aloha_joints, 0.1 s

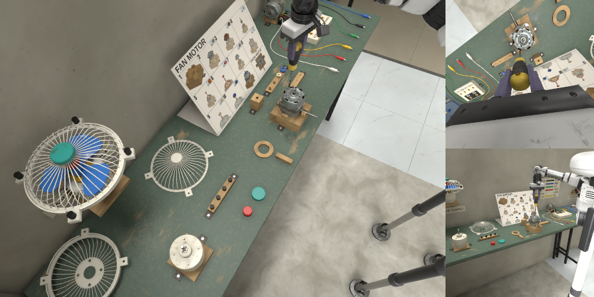R joints 54 107 -80 85 -74 101 -130, 780 -90 273, 0 -1 -100, 28 96 -1, 31. Torso joints 631. Base. Camera 563 596 913, 31 -39 -87, -84 -53 -6
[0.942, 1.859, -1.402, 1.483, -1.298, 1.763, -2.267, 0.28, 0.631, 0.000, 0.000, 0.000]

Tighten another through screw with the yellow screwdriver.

[0.951, 1.895, -1.446, 1.491, -1.264, 1.720, -1.700, 0.19, 0.631, 0.000, 0.000, 0.000]
